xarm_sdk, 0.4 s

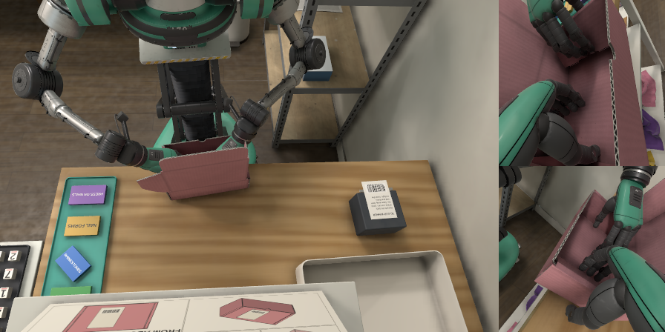R 391 -85 818, 1 1 -100, -3 100 1, 58, tips 15 17 124, 21 90 126, 4 89 125, -13 86 122, -28 74 109. L 401 87 798, 13 6 -99, -49 87 -1, 63, tips 15 -8 124, 21 -86 125, 4 -86 125, -12 -86 121, -28 -88 110. Base. Camera 818 49 1696, -42 11 -90, 15 99 5
right.set_servo_cartesian([391.4, -84.9, 817.7, 179.4, 0.4, -178.4])
right.set_gripper_position(511)
right.move_thumb(15.4, 16.8, 124.3)
right.move_index(21.2, 89.9, 125.6)
right.move_middle(3.7, 89.1, 124.9)
right.move_ring(-12.5, 86.0, 121.6)
right.move_little(-28.2, 74.4, 109.3)
left.set_servo_cartesian([400.5, 86.6, 797.8, -179.4, 8.3, -150.4])
left.set_gripper_position(554)
left.move_thumb(15.0, -8.1, 124.5)
left.move_index(21.0, -85.6, 125.3)
left.move_middle(3.9, -85.6, 125.2)
left.move_ring(-12.5, -86.1, 121.5)
left.move_little(-27.8, -88.2, 109.5)
base.move(0.0, 0.0, 0.0)

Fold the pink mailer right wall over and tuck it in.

right.set_servo_cartesian([391.7, -86.8, 812.3, 179.8, 0.3, -177.7])
right.set_gripper_position(475)
right.move_thumb(15.4, 20.2, 124.3)
right.move_middle(3.8, 88.3, 125.7)
right.move_ring(-12.4, 86.1, 121.6)
right.move_little(-27.0, 75.5, 109.3)
left.set_servo_cartesian([399.8, 88.4, 785.3, -179.9, 7.8, -150.5])
left.set_gripper_position(561)
left.move_thumb(16.0, -9.0, 125.3)
left.move_index(22.1, -87.3, 125.7)
left.move_middle(3.9, -85.8, 125.2)
left.move_ring(-12.4, -86.3, 121.2)
left.move_little(-27.7, -88.3, 109.9)
base.move(-0.1, -0.1, 0.0)
